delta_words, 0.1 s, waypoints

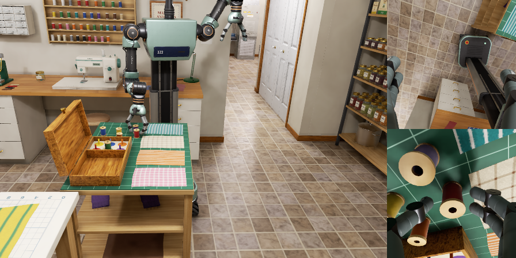R -290 683 1538, -6 97 -22, 97 0 -25, 47, tips 0 -33 145, 12 32 147, -12 32 146. L 244 211 1856, 0 100 0, -95 0 -30, 126, tips 0 75 145, 12 -74 147, -12 -74 147. Base. Camera 1582, 1 40 92, 100 -3 0

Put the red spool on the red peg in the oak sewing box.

R right 1 up 1 away 1 tipnear 1 close 6t500505500i500495500m500495500 L near 1 tipaway 0 B500500500
